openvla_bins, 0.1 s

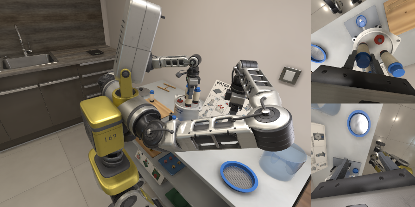R 318 54 718, -2 85 53, -44 46 -77, 88. L 203 -52 1023, -3 85 52, 1 -52 85, 39. Base. Camera 767, 3 -85 -53

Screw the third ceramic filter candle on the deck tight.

128 128 128 128 128 128 203 128 128 128 128 129 128 67 128 128 128
